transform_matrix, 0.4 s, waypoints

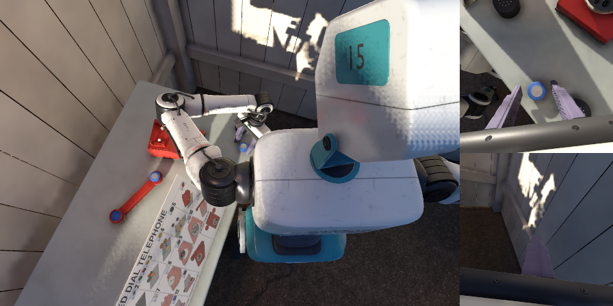R 509 -454 115, 75 45 -49, 61 -75 25, 0. L 311 165 28, -19 23 -95, 77 64 0, 60. Base. Camera -117 214 1058, 36 0 -93, -2 -100 -1
right matrix: 0.255 0.611 0.750 0.509 0.483 -0.752 0.448 -0.454 0.838 0.248 -0.487 0.115; gripper: 0.000
left matrix: -0.608 0.772 -0.187 0.311 0.736 0.636 0.231 0.165 0.297 0.003 -0.955 0.028; gripper: 0.060
base: 0.000 0.000 0.000

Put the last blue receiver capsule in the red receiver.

right matrix: 0.254 0.611 0.750 0.509 0.482 -0.752 0.450 -0.454 0.838 0.247 -0.486 0.115
left matrix: -0.608 0.772 -0.184 0.311 0.737 0.636 0.230 0.165 0.295 0.004 -0.956 0.023
